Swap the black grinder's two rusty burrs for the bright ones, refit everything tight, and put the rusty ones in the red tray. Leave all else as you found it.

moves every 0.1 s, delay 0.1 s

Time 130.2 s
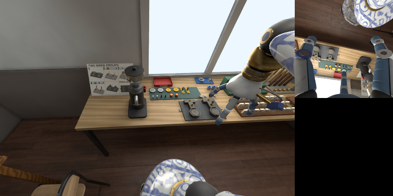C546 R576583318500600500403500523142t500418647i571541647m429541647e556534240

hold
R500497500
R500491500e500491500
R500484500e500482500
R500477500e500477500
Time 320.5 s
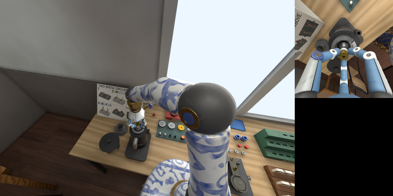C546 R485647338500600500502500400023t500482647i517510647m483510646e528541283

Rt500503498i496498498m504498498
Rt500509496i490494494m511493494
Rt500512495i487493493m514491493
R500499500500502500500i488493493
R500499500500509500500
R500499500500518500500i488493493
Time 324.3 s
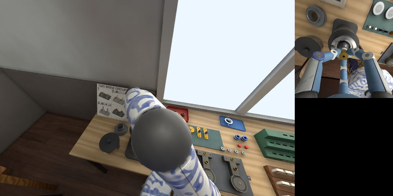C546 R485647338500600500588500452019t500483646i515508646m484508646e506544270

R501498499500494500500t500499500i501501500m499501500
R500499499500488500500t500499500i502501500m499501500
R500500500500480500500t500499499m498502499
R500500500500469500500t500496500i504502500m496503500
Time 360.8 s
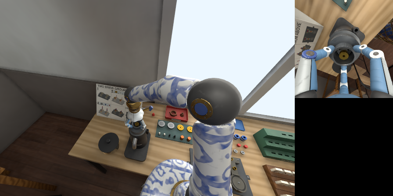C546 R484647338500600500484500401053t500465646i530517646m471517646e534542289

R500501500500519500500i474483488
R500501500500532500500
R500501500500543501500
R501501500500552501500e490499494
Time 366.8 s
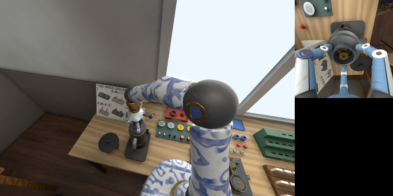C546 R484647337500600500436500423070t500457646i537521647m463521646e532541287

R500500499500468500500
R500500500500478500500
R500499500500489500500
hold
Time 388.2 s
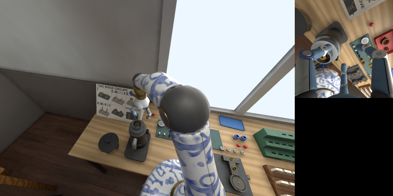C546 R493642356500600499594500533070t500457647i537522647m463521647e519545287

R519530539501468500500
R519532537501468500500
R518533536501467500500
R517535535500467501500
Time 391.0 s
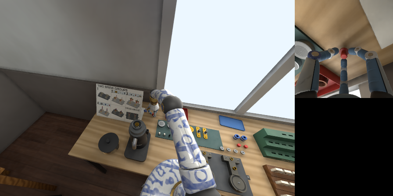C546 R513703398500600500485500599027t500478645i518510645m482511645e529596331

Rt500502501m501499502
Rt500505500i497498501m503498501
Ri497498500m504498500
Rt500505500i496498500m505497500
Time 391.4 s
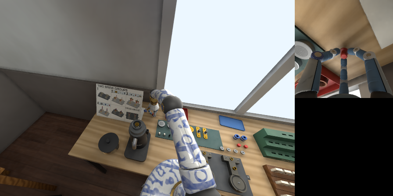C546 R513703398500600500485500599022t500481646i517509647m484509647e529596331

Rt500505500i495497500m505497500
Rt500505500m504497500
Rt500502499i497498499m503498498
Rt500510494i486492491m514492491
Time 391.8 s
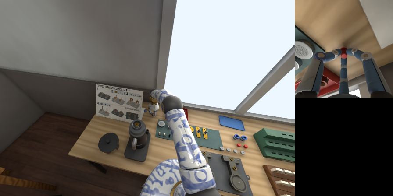C546 R513703398500600500485500599014t500485647i514508647m487507648e529596331

Rt500518489i476487483m524486483
Rt500522487i473485479m528484479
hold
hold
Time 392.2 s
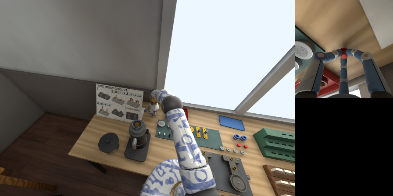C546 R513703398500600500485500599011t500487646i512507646m488506646e529596331

R501492500m527485480
R500482499500498500500
R499469495500494500500
R498459490500489500500
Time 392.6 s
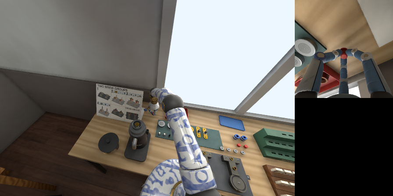C546 R513698397500600500483500599011t500487646i512507646m488506646e529593330

R497455482500485500500
R495455475500482500500
R494456470499480500500
R492458466499479500500
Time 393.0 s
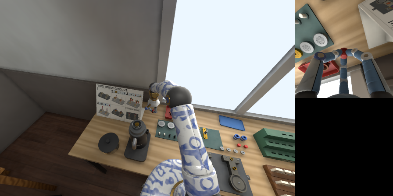C546 R512679389500600501461499592011t500487646i512507646m488506646e531576323

R492462464499478500500
R492464461499477500500
R492466459499476499500
R491467458499476499500
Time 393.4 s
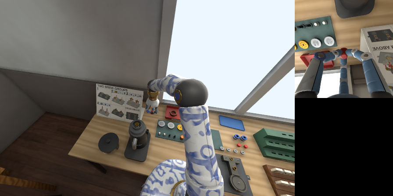C546 R509663373500600501433499574011t500487646i512507646m488506646e534558311

R490469457498477500500
R490471456498477500500
R490474454499478500500
R490476453499480499500
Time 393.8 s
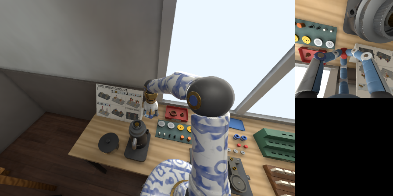C546 R505650355500600501412499548011t500487646i512507646m488506646e536545295

R491481455499483499500
R491488459498486500500
R493497469498490500500
R495504481499493500500i475484481m527486480
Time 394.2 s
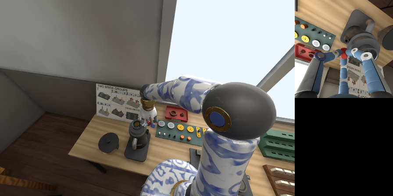C546 R501644337500600501403500526011t500487646i512507646m488506646e538538280

R498505492
hold
hold
hold
R500501500
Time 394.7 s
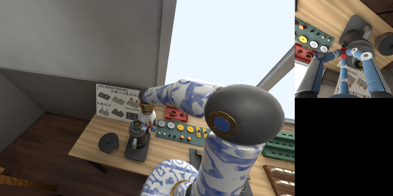C546 R500645334500600500402500522011t500487646i512507646m489506646e538537277

R500503501
R501505501
R501505500
R500505500
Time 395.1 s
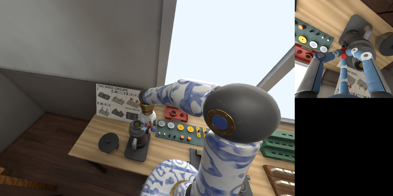C546 R500647334500600500402500522011t500487646i512507646m489506646e538537278

R500505500
R500505500
R500504500
R500504500
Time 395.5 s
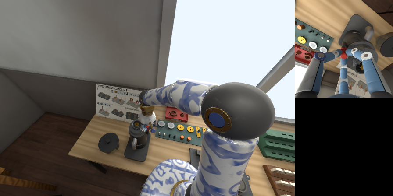C546 R500649334500600500402500522011t500487646i512507646m489506646e537538279

R500505500
R500505500
R500505500
R500505500
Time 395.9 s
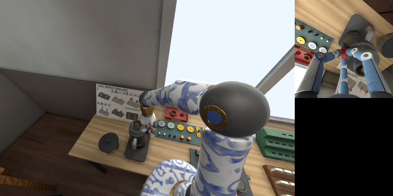C546 R500651334500600500402500522011t500487646i512507646m489506646e537538281

R500505500
hold
R501503500
hold
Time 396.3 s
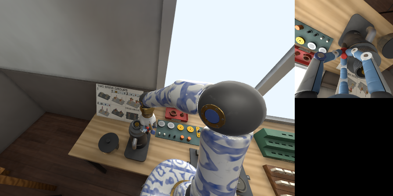C546 R500652334500600500402500522011t500487646i512507646m489506646e537538282

R500502500
hold
R500502500
R500504500
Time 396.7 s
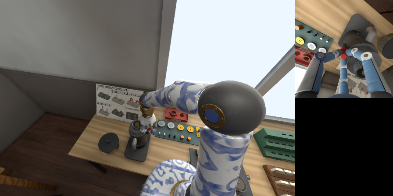C546 R500653334500600500402500522011t500487646i512507646m489506646e537539282

R500505500
R500506500
R500508500
R500509500
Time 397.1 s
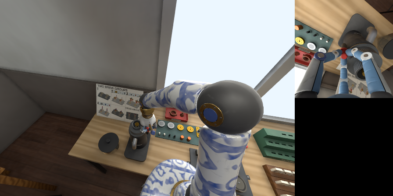C546 R500654334500600500402500522011t500487645i512507646m489506645e536539283

R500510500
R500510500
R500511500i474485481
R500513500
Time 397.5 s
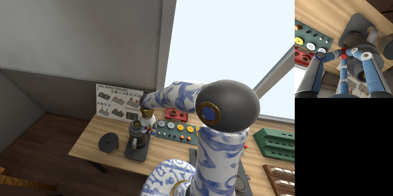C546 R500655334500600501402500522010t500487645i512506645m489506645e536539284

R500513500
hold
R500511500
R500508500
R500505500
R500504500
R500503500
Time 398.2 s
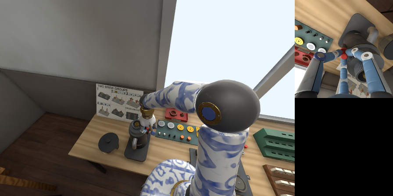C546 R500655334500600501402500522010t500487645i512507645m489506645e536539284

hold
hold
R500500500
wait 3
R500502500t500513493i483491490m517490490
R500504500500499500500t500502499i497498499m503498499
Rt500499500i501500500m499500500
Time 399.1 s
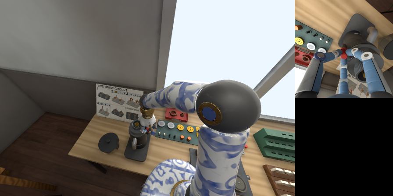C546 R500655334500600500402500522011t500487645i513507645m489506645e536539283

Rt500499500i501501500m499501500
Rt500498500i501501500m499501500
R500500499t500498500i502501500m498502500
R500491499t500492500i507505501m492505501
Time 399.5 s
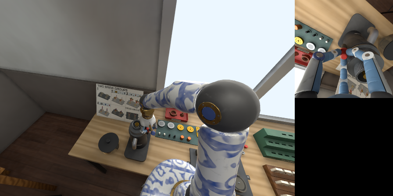C546 R500655334500600500402500521015t500484646i514507645m488507645e536539284

R501480499500501500500t500492500i509506501m490506501
R501477500i506504501m492505501
R500481500t500497501m497502501
R500489501
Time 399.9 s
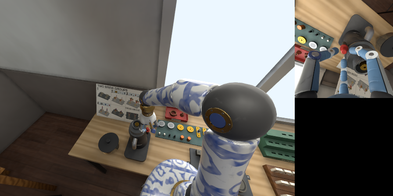C546 R500648334500600500402500522034t500476646i522512646m478512646e537537279

hold
R500500500
hold
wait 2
R495489499t500495500i504503501m495503500
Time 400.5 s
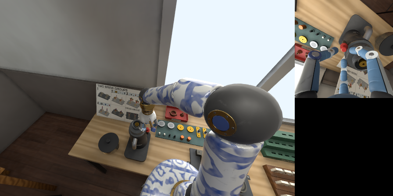C546 R500646334500600500402500522034t500475647i522512646m479512647e538537278

R488479498t500489500i509505501m490506500
R472478495t500485500i513508500m486508500
R458483493t500483500i516509500m485509500
R448491492t500482500i516509500m484509500
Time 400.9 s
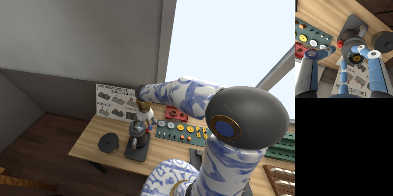C546 R494639333500600501402500522053t500465647i529517647m470517647e537536276

R445498491t500482500i517510500m484509500
R445506491t500482499i516510499m483510499
R445512491t500482499i516510499m484510499
R446517491t500482499i516509499m484509499
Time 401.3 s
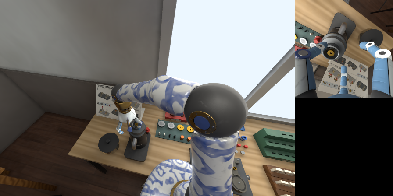C546 R472638329501600500402501522098t500443647i549528647m451528647e529540282

R448522491t500482500i516509500m484509500
R452528492t500490501i512507500m488507500
R456534493t500493500i507504500m493504500
R463540494
